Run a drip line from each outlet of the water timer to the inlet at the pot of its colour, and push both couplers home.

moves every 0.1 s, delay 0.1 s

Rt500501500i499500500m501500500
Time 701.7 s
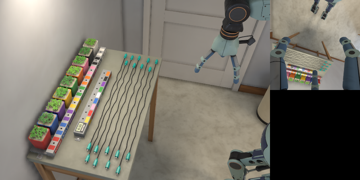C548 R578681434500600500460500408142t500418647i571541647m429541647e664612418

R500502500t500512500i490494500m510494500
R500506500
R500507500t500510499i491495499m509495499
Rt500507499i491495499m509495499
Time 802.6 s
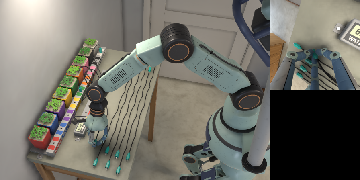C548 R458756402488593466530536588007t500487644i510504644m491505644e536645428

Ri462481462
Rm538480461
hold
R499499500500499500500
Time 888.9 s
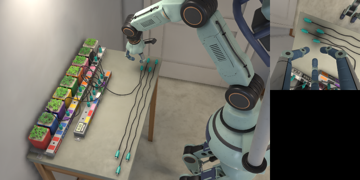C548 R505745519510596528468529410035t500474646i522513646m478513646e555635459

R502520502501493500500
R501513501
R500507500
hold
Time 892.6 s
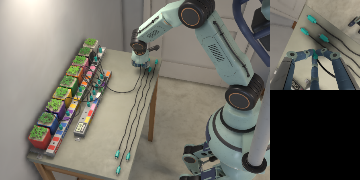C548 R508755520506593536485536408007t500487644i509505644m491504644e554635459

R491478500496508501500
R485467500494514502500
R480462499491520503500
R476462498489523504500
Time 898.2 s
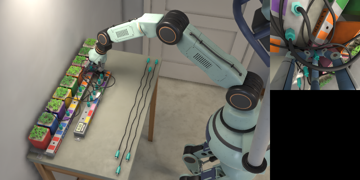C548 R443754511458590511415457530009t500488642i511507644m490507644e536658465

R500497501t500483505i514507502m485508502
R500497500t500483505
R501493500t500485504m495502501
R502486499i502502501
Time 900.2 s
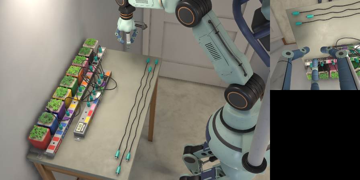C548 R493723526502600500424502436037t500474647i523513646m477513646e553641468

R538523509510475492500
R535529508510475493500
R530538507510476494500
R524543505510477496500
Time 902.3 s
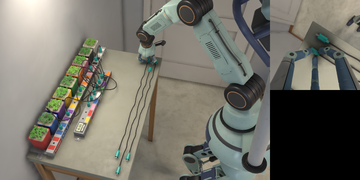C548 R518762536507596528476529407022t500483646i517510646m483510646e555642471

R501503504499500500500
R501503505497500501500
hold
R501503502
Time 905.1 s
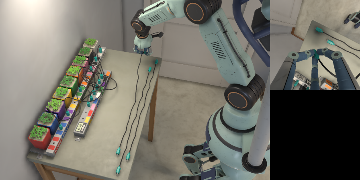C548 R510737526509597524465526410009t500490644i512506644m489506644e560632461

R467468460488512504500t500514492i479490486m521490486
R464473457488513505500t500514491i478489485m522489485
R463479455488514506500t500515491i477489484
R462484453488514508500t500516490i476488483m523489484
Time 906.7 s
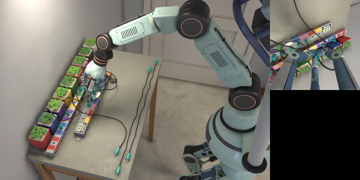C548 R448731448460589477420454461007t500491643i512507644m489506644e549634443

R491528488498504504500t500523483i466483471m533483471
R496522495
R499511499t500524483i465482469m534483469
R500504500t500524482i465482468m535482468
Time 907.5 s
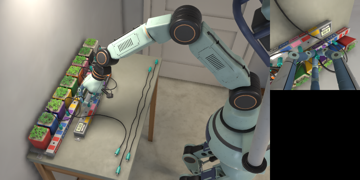C548 R444742443455586477421449466007t500492643i511507644m489507644e543639442

hold
hold
hold
hold
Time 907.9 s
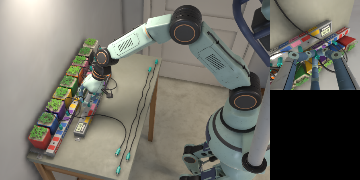C548 R444742443455586477421449466007t500492643i511507644m489507644e543639442

Ri463482465m536482465
hold
hold
hold
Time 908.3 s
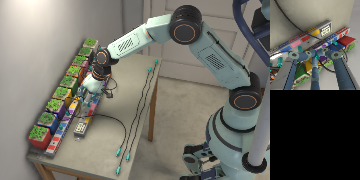C548 R444742443455586477421449466007t500492642i511507644m489507643e543639442

hold
hold
hold
hold
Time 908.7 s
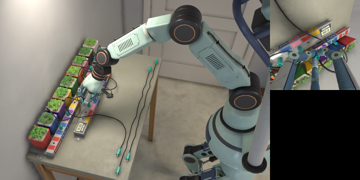C548 R444742443455586477421449466007t500492642i511507644m489507643e543639442

hold
hold
hold
R500510499502500497500
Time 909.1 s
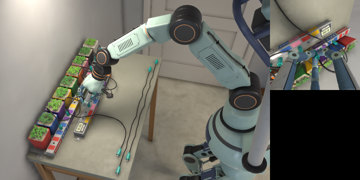C548 R444742443455586477421449466007t500492642i511507644m489507643e543639442

R499519499503500495500
R499522499502500495500
R500519500502501496500
R500515500t500524482i462482464m537482464
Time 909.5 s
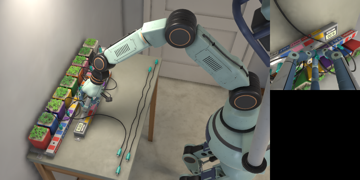C548 R444750443461590481417456465007t500492642i511507644m489507643e539644441

R500512500500500499500
R500510500
R500511500
R500510500
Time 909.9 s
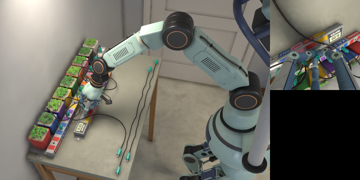C548 R444754443461590481417457465007t500493642i511508644m490508643e537646442

hold
R500508500
Rt500522484
hold
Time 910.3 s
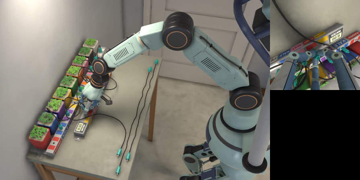C548 R444754443461590481417456465007t500493642i511508644m490508643e537646442

hold
R500512499
R501516499
R501520499t500524482i465478466m534478466
R500519500
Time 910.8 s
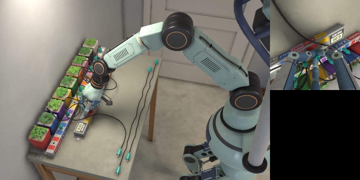C548 R444755443461590481417456465007t500494641i511509644m490508643e536646442

R500519500
hold
R499510499t500520485
R499504499
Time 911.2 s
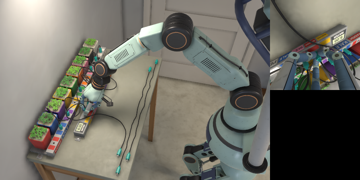C548 R445756443460590481418456465006t500496639i511511644m490510643e536646442

R499501500
R499499500
hold
R500500500
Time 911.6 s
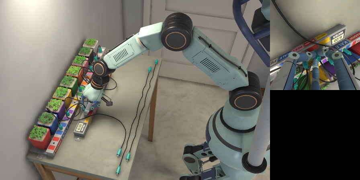C548 R444756443462590481417457465006t500495640i511509644m490508643e536646442

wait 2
Rt500512493i479487486m520487486
Rt500501500i499500500m501500500
R500500500t500498500i501501500m499501500
R500499500t500496500i503501500m497501500
R499497500t500490502i506502500m494503500
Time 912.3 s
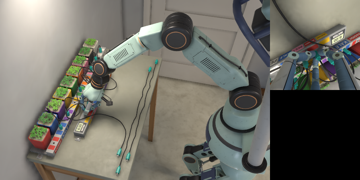C548 R445755443462590481417457465012t500492641i514511645m487510645e537646442

R500495500t500484504i509503501m491503501
R501490501t500487504i507502501
R502485501t500492503i504501501m495501502
R502480500t500496502
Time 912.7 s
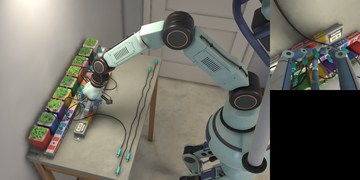C548 R445751443461590481417457465033t500477645i521513646m479513646e538644442

R501476500501501499500
R502472497502503496500
R503467494503507492500i501500500
R507467491504514488500
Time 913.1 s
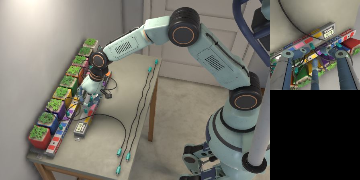C548 R446739442466593485413463468035t500475646i522513646m478513647e543639439

R509468488504520486500t500499500
R512472485503524487500
R515476483502525488500
R517481481501525489500
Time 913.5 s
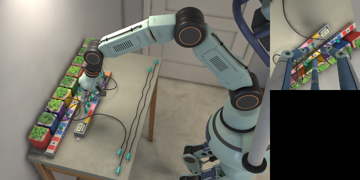C548 R452727436482598498402482498036t500474646i522513646m478513647e545636433

R517485480500526491500
R518489479499526491500
R519492478498526491500
R520495478497526492500
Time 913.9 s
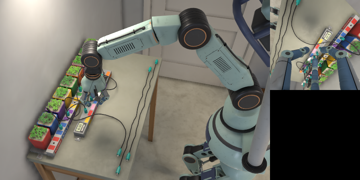C548 R459722429493600501405493531036t500474646i523513646m478513647e546634430

R520497478496526493500
R519500479496526494500
R520502479496527494500
R519505480495526495500
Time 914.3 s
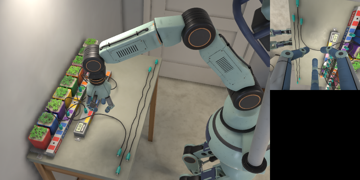C548 R469721418504600496428506569036t500474646i523513646m478513647e549632427

R519507480494526495500
R520510480494527496500
R519513481495526497500
R518516482495526498500
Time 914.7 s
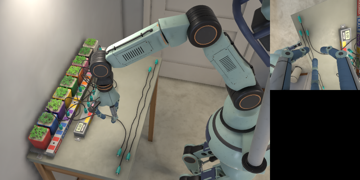C548 R477726409506599486460515590036t500474646i523513646m478513647e553629426

R517520483494526498500
R516524485493526498500
R514527486494526499500
R512532489495526500500
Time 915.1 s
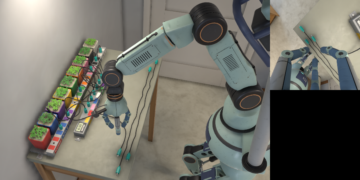C548 R483734403502597477494523597036t500474646i523513646m478513647e556627426

R510534491495525501500
R507532495496520501500
R503527498497514501500
R501520499498508501500
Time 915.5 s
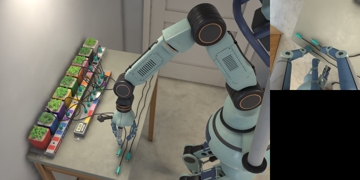C548 R487749399491595471527530591036t500474646i523513646m478513647e554629426

R501514499
R501508500500500500500
hold
hold
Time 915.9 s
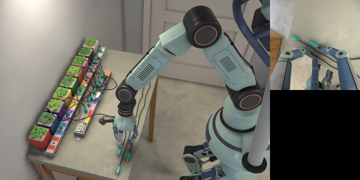C548 R487753399491595471529531590036t500474646i523513646m478513647e552630426

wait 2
R499500499502495499500t500504500i496498500m505497500
R499500499505490498500
R498500499507487497500t500504500i496498500m505497500
R498499498507485497500t500504500i496498500m503498500
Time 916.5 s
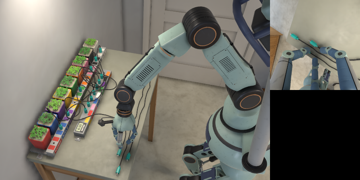C548 R487753399495597475521526594029t500477646i520511646m481511647e550631425

R498499498508484497500t500501500i499499500m502499499
R498499498508483497500i499499500m502499499
R498501499508483496500t500501500i499499500
R499502499508484496500t500501500
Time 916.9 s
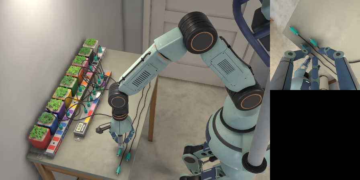C548 R486753398503599484501516599024t500479646i518510646m484509646e548633422

R499505498507486497500
R499508498505490499500m499501500
R500511499503494499500i499500500m501500500
R501512500
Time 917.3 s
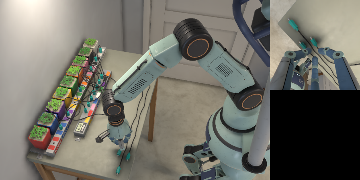C548 R486756398510599496481506598022t500480646i516509646m484509646e544638418

R501513500
R501513500t500501500
R497508501
R493503502t500499500m499500500
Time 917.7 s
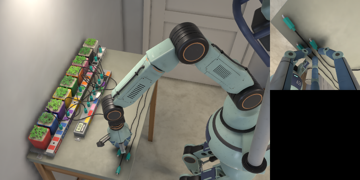C548 R486761398510599497480505598021t500481646i516509646m485509646e541640418

R492501503t500501500i499499500m500499500
R492499503i500500501m499500500
R494494502
R497490501499501501500i501500500
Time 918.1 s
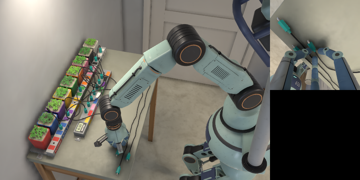C548 R483761399510599497480505598021t500481646i516509647m485509646e540641418

R499488501497506502500m499501501
R501489501495511502500
R503492501494514502500
R503494501492516503500
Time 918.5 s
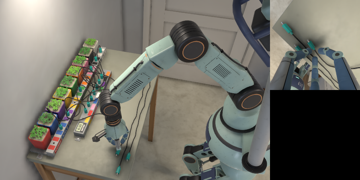C548 R483756399507599491490510599022t500482646i516509647m484509647e544637421

R503496502492517503500
R503496502492517503500
R503497501492516503500
R504497501492515503500
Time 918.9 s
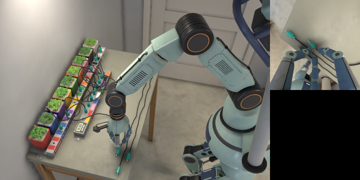C548 R484754400500598480512520597022t500482646i516509647m483510647e547634424

R503497501494513503500
R502498500496509502500
R501499500498505501500
hold
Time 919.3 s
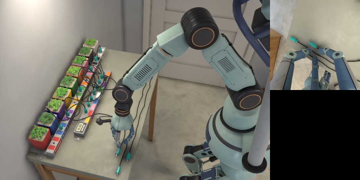C548 R485753400491595471529530591022t500482646i516509647m483510647e551631426

hold
hold
hold
R496507495500499500500
R494513490501498500500
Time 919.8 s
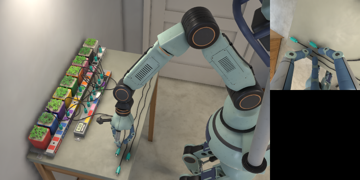C548 R484754399491595471529530591022t500482646i516509647m483510647e550632426

R494516490502498500500
R495515493
R497512497501499499500
R499509499
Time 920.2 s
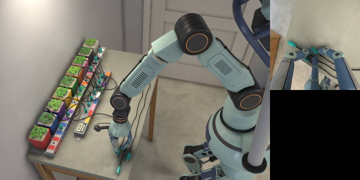C548 R482760396492596473528528592022t500482646i516509647m483510647e546635424

R500506498500500500500
R499504496
R499503495501500500500t500499501
R499502495502500500500
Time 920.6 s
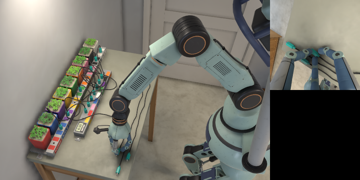C548 R482762395492596473528528592020t500484645i516509647m483510647e544637423

R499502496502500499500t500497502
hold
R500502500501500500500
Rt500497502
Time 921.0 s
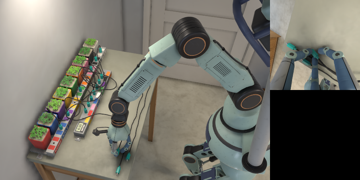C548 R481762394493597475528526592021t500482646i516509647m483510647e544637422

hold
hold
R501502499497500500500t500499501i497498500m504498500
R500502498494500501500t500500501i496498500m505497500
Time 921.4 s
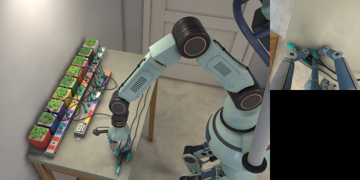C548 R481762394492596475528527592022t500481647i516509647m484510647e544637422

R500501498493500502500t500501500i495498500m505497500
R500501498494500502500i495498500m505497500
R499500499496500501500t500508497i493496496m508495496
R500499501t500509496i492495495m508495495
